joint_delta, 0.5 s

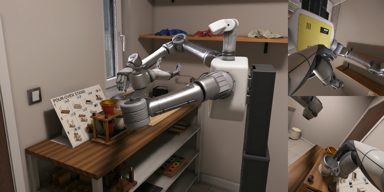R joints 99 60 -115 89 7 36 86, 673 -95 1138, 2 35 -94, 23 91 35, 34, tips 14 25 134, 26 76 136, 7 76 135, -11 43 71. L joints 59 60 -64 130 2 47 -53, 365 -12 1320, -5 -84 54, 88 22 43, 83, tips 11 -1 133, 25 -101 136, 6 -100 135, -11 -101 131. Torso joints 780. Base. Camera -7 1433 1564, 32 -91 -27, -94 -33 -1

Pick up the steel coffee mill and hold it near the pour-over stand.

R495499501500500498497500t500499500i500500500m500500500r500500500 L390412539523678436532499t500500500m500500500r500500500 T504 B500500500
